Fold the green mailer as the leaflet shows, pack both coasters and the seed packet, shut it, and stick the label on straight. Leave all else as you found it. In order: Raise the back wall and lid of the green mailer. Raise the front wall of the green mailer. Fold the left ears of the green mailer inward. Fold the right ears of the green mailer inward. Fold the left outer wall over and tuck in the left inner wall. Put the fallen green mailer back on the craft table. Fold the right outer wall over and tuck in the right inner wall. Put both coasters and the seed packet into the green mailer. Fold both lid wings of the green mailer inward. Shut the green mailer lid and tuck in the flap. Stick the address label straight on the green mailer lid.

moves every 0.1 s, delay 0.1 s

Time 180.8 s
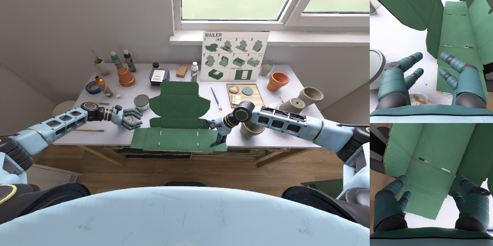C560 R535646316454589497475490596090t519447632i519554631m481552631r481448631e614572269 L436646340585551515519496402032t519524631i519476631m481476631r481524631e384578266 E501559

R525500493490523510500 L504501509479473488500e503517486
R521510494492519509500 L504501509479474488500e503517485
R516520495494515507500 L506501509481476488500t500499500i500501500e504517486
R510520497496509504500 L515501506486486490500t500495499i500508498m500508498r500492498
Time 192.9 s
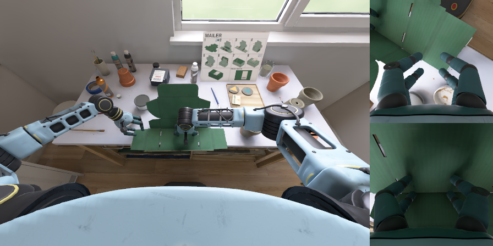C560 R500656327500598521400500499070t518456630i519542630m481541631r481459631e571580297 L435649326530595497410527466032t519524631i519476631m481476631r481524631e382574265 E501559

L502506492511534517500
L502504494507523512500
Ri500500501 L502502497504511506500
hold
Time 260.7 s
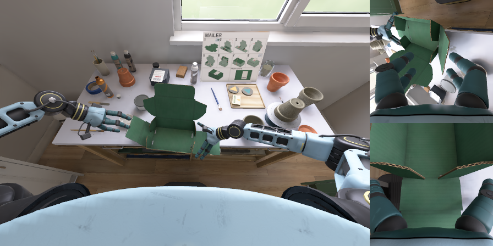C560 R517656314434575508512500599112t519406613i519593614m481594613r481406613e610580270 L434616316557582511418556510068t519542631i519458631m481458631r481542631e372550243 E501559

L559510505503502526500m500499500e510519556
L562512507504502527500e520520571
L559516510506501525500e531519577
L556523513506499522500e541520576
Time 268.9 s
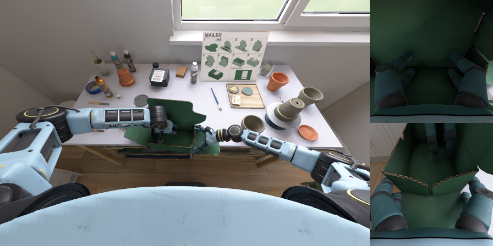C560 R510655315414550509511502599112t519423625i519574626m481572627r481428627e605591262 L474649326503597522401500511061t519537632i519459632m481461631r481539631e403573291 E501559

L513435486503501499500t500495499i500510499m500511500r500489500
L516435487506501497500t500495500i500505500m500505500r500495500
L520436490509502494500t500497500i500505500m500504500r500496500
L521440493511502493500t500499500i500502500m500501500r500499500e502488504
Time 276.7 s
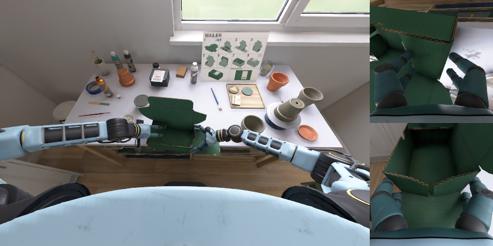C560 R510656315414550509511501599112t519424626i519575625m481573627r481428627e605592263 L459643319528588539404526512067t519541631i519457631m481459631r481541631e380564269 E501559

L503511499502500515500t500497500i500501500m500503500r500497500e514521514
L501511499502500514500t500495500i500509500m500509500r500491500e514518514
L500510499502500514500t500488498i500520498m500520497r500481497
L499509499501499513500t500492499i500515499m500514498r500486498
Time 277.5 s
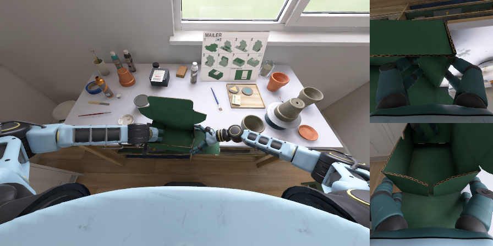C560 R510655315414550509511501599112t519424626i519575625m481573627r481428627e605591263 L458650320500591543401494512041t519529630i519472630m481476630r481528630e389573278 E501559

L496507499501500508500t500491499i500513498m500510498r500486498
L496506499501500506500t500490498i500514497m500511497r500485497
L497504499t500491498i500515496m500511497r500483496
L498503499t500491498i500515496m500510497r500483495
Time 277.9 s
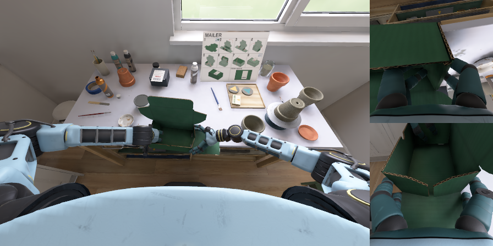C560 R510655315414550509511501599112t519424626i519575625m481573627r481428627e606591263 L456651320492589544402486511022t518519629i519482629m481487627r481521629e391575279 E501559

L499503499499501501500t500491498i500513496m500509497r500482494
L499503499t500491498i500511497m500509498r500481494
L499503499t500491498i500509497m500509497r500481493
Lt500492498i500507498m500509497r500481493
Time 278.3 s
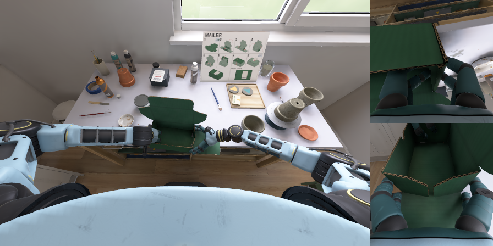C560 R510655315414550509511501599112t519424625i519576625m481573627r481428627e606591263 L455652320491590544402485512005t518513628i519491627m481494626r481514628e391575279 E501559

L500503498i500508497m500510495
L500503498t500493497i500509496m500512494r500481492
Lt500492497i500511495m500513493r500480491
L499503499499500493500t500492496i500512495m500515492r500479490
L498503499498500486500t500491496i500513494m500516491r500478489
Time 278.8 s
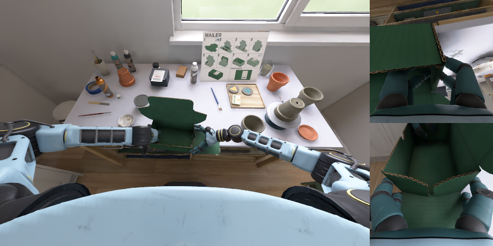C560 R510655315414550509511501599112t519424625i519576625m481573627r481428627e605591263 L455652320492590544402485512004t518511628i519491627m481493626r481513628e390574278 E501559

L498502499497500481500t500490496i500513494m500517491r500477489
L497502499497501480500t500489495i500514493m500519489r500477488e480492473
L497502499497501479500i500515493m500521487
L497502499497500479500t500488495i500516492m500524485r500478488e484496472
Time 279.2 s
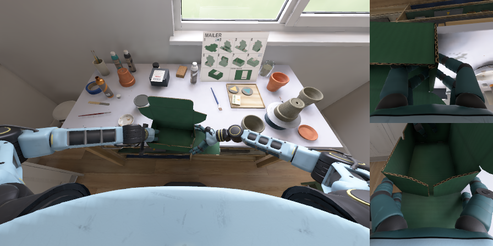C560 R510655315414550509511501599112t519424625i519576625m481573627r481428627e605592263 L454652320511590541401507513004t518512628i519492627m481491627r481510628e383571270 E501559

L497501499497500479500t501487494i500517491m500526483r500478488
L497501499497500480500i500518490m500528481
L498501499498499486500t501486493i500519488m500531478r500479488
hold
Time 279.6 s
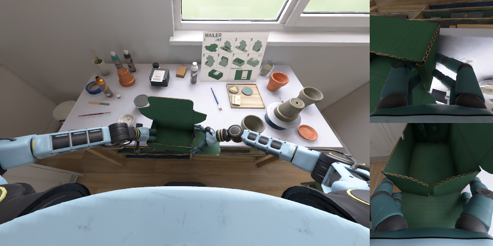C560 R510655315414550509511501599112t519424625i519576625m481573627r481428627e605591263 L454652320533586538406530513004t518512627i519492628m481488629r481507627e379569262 E501559

L501503499500499502500t500485493i500521487r500480488
L502505499501499509500
L502507499501499514500t500486494m500534475
L502509499501498515500m500535474
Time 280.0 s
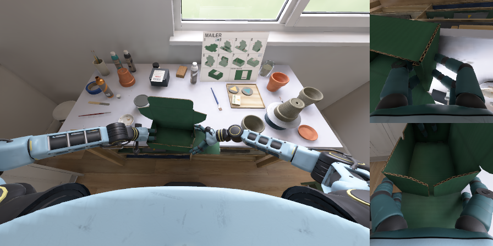C560 R510655315414550509511501599112t519424626i519576625m481573627r481428627e605592263 L454652320529588539404525513003t518511627i519492628m481488628r481507627e380570265 E501559

L502512499501498516500t501485493i500524484m500528483r500476485
L502513499501499515500
L501513499500500510500
L501513499499500505500
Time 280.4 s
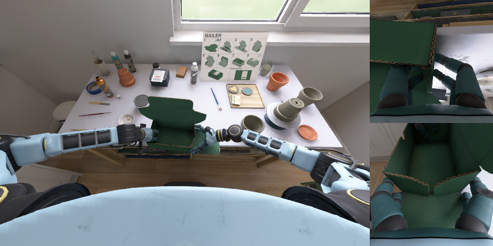C560 R510655316414550509511501599112t519424626i519576625m481573627r481428627e605592264 L454652321511590542401506513003t518511627i519492627m481491627r481510627e384575270 E501559

L500513499
hold
hold
R497500500t500501500i500498501m500499500 L500511499t500489496i500518490m500520490r500479489
R495500500t500499500i500499500m500499500 L500508499t500492497i500514492m500516492r500482491
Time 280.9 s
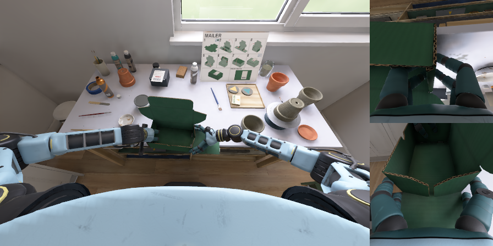C560 R510655316414550509511501599112t519424626i519576625m481573627r481428627e605592264 L454652321508590543401503512003t519511627i519492627m481491627r481510627e384575270 E501559

R494499500501501499500t500498499i500502499m500502499r500498499 L500506500t500494498i500511494m500513494r500485493
R493498500t500496497i500504497m500504497r500495497 L500505500t500495499i500509496m500511496r500487495
R493498500t500491493i500511493m500511493r500488492 L500504500t500496499i500508497m500510497r500489496
R495498500501500499500t500486490i500515490m500514492r500485491 Lt500496499i500507497m500509497r500490496
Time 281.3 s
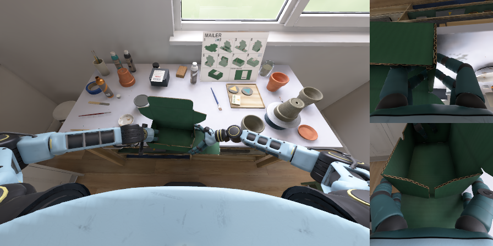C560 R509655315414550510512501599112t519420623i519581622m481576625r481425626e605591264 L454652320508590542401503512004t518512628i519491627m481491627r481511627e384575270 E501559

R504498499500499493500t500489492i500514489m500511493 Lt500497499i500506497m500508497
R513498497499499485500t500496497i500505496r500493495 Li500506498r500491497
R520499496498500480500t500501501i500497502 Li500505498m500507497r500492497
R522499496497500479500e511467518 Lt500498500
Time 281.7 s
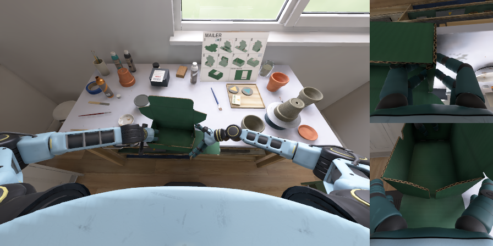C560 R511655314420559510511499599112t519410616i519592615m481588618r481412618e608585268 L454652320508590542401503512005t518512628i519491627m481491627r481511628e384575270 E501559

R523499496497500479500e508472515
R522496495497500480500t500506504i500494504m500493504r500506504e506477510
R518485485498500483500t500512507i500487508m500487508r500513508 Lm500506498r500493498
R513471476499500488500t500512507i500487508m500487508 Li500504498
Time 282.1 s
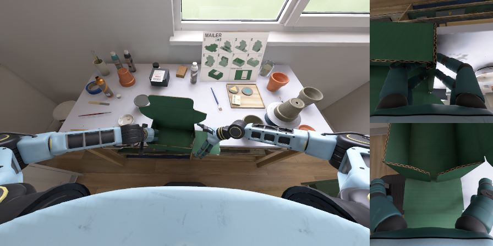C560 R519654312437578508512500599112t519413619i519587618m481585619r481415619e611576271 L454652320508591542401503512005t518512628i519491627m481491627r481511628e384575270 E501559

R507458478499500495500t500510506i500489507m500489507r500510506
R501452488500499500500t500513508i500489507m500487507r500513507
R493458497505494502500t500512507i500487507m500488506r500512506 Li500504499
R486468502510489501500t500512505i500487505m500489504r500511505
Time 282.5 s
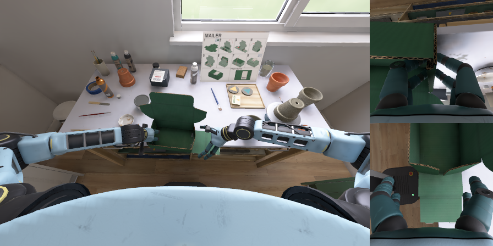C560 R521640306442581508512498599112t519429628i519573627m481570628r481429628e616569267 L454652321508591542401503512005t518512628i519491627m481491627r481511628e384575270 E501559

R480479504515484500500t500512502i500488503m500491502r500510502 L500504500
R477487505518481499500t500513500i500488501m500487501r500514501
R475491506519480499500t500511500i500487500m500488500r500512500
R475492506520480498500t500511500i500489500m500489500r500511500
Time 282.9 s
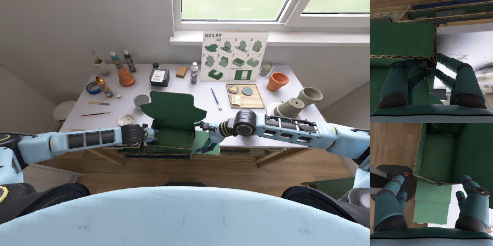C560 R514632308441580512492480598097t519445631i519558631m481557632r481443632e614569272 L454652320508591542401503512005t518512628i519491627m481491627r481511628e384575270 E501559

R476493506520480498500t500511500i500489500m500490500r500510500e487502518
R476493506520480498500t500511500i500488500m500489500r500511500e487501518
R476493506520480498500t500511500i500488500m500489500r500511500e486500518
R475494507520480498500t500511500i500489500m500489500r500511500
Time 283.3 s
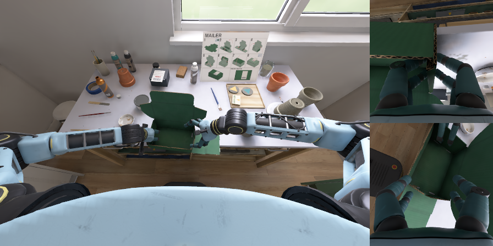C560 R505629311439578516467457584071t519458631i519545631m481545631r481456632e609570278 L454652320508591542401503512005t518512628i519491627m481491627r481511628e384575270 E501559

R475495509520480498500t500511500i500488500m500489500r500511500
R474497512520481498500t500512500i500488500m500489500r500511500 Lt500497499
R473499514520481497500t500512500i500488500m500488500r500512500
R472500515520481497500t500513500i500488500m500488500r500512500
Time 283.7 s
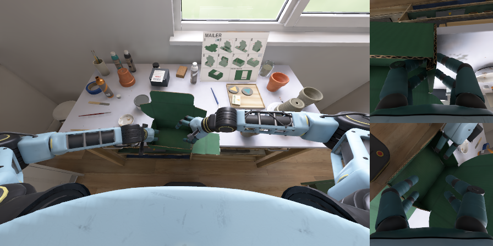C560 R496628314437575520447440560043t519472632i519531631m481532632r481468632e602571285 L454652320508591542401503512005t518512628i519491627m481491627r481511628e385575270 E501559

R472501515520481497500t500513500i500487500m500487500r500513500
R472501516521481497500t500512499i500487499m500487499r500513499
R472501516521481497500t500506499i500487499m500487499r500513499
R472500516521481497500t500504500i500494500m500494500r500506500
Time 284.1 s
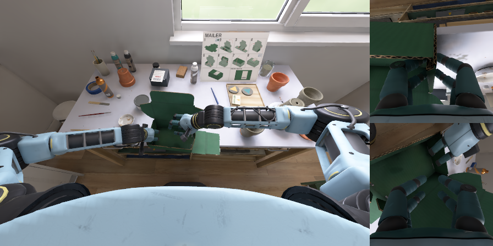C560 R486628320435572523433431529014t519487631i519517631m481518631r481482631e593571292 L455652320508591542401503512005t518512628i519491627m481491627r481511628e385575270 E501559

R472500516520482497500t500502500i500495500m500495500r500505500
R472501515519483497500t500502499i500498499m500497499r500503499
R469502512513488498500t500506498i500492497m500491497r500509497e469498514
R464504508t500502499i500497499m500497499r500503499e464501513
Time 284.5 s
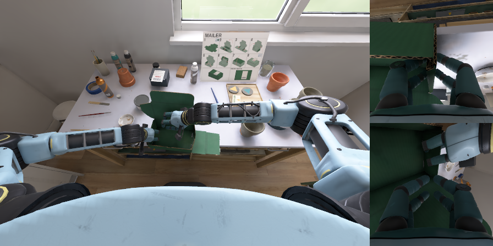C560 R475629326432569525428431495005t519490630i519511631m481511631r481489631e583570297 L455652320508591542401503512005t518512628i519491627m481491627r481511628e385575270 E501559

R461505505t500504499i500494498m500494498r500506498
R461507504t500497502i500502502m500502502r500498502
R466513503
R472519503t500498501r500497501
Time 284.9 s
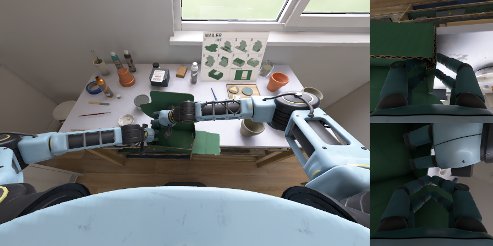C560 R461631328432569525428432491000t519492631i519508630m481508630r481492630e569572300 L455652320508591542401503512005t518512628i519491627m481490627r481511628e385575270 E501559

R483518501t500499500
R493513500i500501500r500499500
R500510500
R503509500
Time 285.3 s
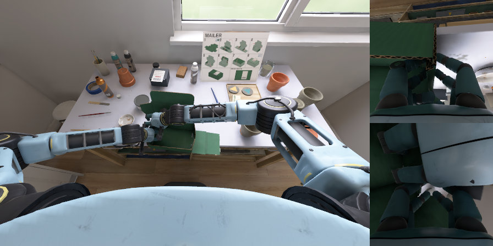C560 R455637329432569525428432491004t519490631i519510631m481510631r481490631e564576300 L455652320508591542401503513005t518512628i519491627m481490627r481511628e385575270 E501559

R503509499
R502510499
R502511499t500494503
R501512499t500491504
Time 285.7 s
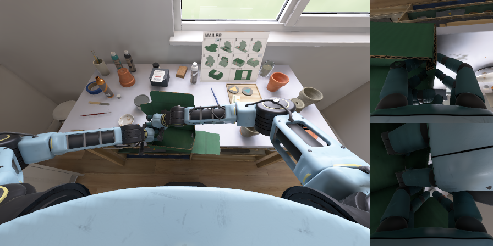C560 R455639329432568525428431491000t518497628i519511631m481510631r481490631e564577299 L454653320508591542401503512005t518512628i519490627m481490627r481511628e385575270 E501559

R501511499t500488505
Rt501485506
Rt501483507
Rt502480507r500498501
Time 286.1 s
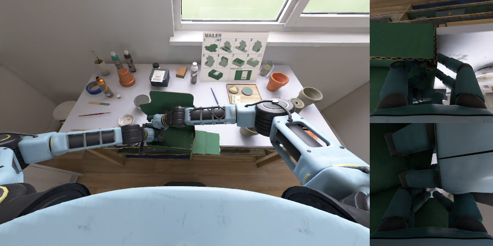C560 R456640329431568525428431491000t518500627i519512632m481510631r481491630e564577299 L454653321508591542401503512005t518512628i519490628m481490628r481511628e384575270 E501559

Rt502478507
Rt502476507r500497501
Rt502474508
Rt502473508
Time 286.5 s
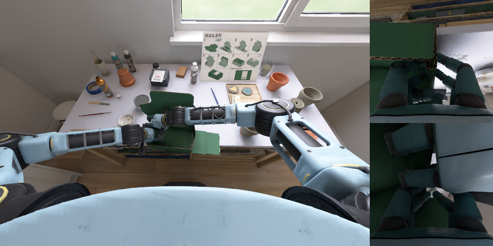C560 R455639329431568525428431491000t518498627i519512632m481510631r481491631e563577300 L454653321508591542401503513006t518512628i519490628m481490628r481511628e384575270 E501559

Rt502471509
Rt502470509r500498501
R501511499t502468509
R501513499t502467508r500501500
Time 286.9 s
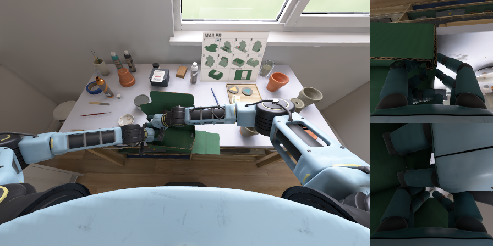C560 R455639329431568525428431492000t518497628i519512631m481510631r481489631e564577300 L454653321508591542401503513006t518512628i519490628m481490628r481511628e384575270 E501559

R501514499t502466508
Rt503464508
Rt503463508
Rt503461508
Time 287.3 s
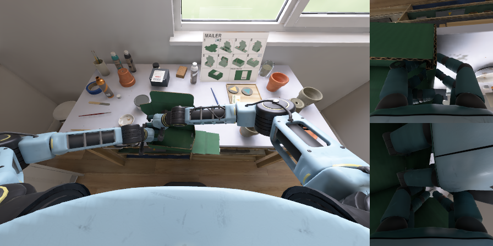C560 R455639330431568525429430492000t518497628i519511631m481510631r481490631e564577300 L454653321508591542401503513006t518512628i519490628m481490628r481511628e384575270 E501559

Rt503460508
hold
Rt503461507
R501515499
R501516499
R501517499t503461507
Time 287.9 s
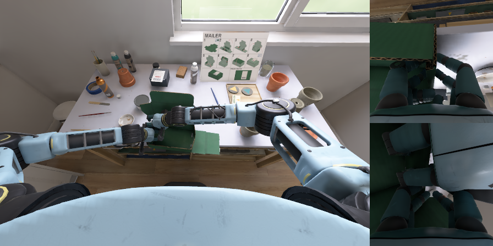C560 R455639330431568525429430492000t518496629i519511631m481510631r481490631e564577300 L454653321508591542401503513006t518512628i519490628m481490628r481511628e384575270 E501559

hold
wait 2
L500504500t501492497i500512495m500514494r500486494
L500506500t501489495i500515492m500518491r500482491
L500507500i500515492r500481491
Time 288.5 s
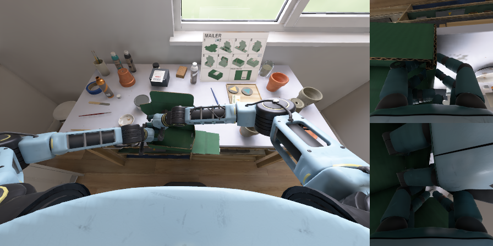C560 R455639330431568524429430492000t518496629i519511631m481510631r481490631e563577300 L454653321508590542401503513004t518512628i519491628m481491628r481511628e384575271 E501559

L500508500
L500509500t500490495
L500510500t500491496i500515492
hold
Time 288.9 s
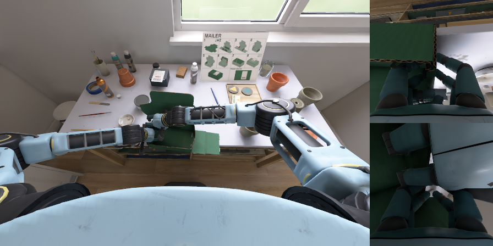C560 R455639330431568525429430492000t518496629i519511631m481510631r481490631e563577300 L454653321508590542401503513004t519511627i519491627m481491627r481511628e384576271 E501559

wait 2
L500507500
L500504500
L500502500
L500500500t500493497i500511494m500513493r500486493e500497503
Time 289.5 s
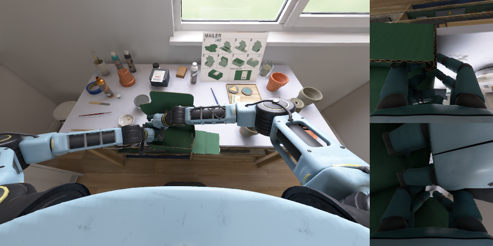C560 R455639330431568525429430492000t518496629i519511631m481510631r481490631e563577300 L454653321508590542401503512004t519511627i519491627m481491627r481511628e384575271 E501559

L501500500t500498499i500504498m500505498r500495498
L501500500t500501500i500499500m500499500r500501500
Lt500501500i500499500m500499500r500501500
Li500499500m500499500
